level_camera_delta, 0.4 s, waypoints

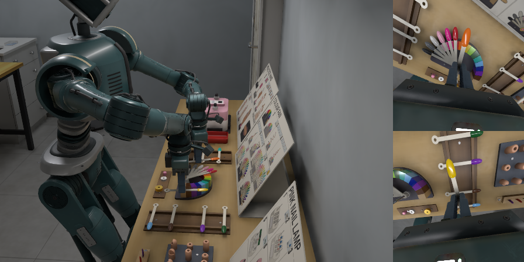R -52 664 1059, 1 100 0, 2 0 -100, 8. L -3 676 1268, 0 100 0, 22 0 -98, 8. Base. Camera 781, 0 41 91, 100 1 0

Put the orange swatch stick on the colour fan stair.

R500500500500500500492 L502505500500499500492 B500500500
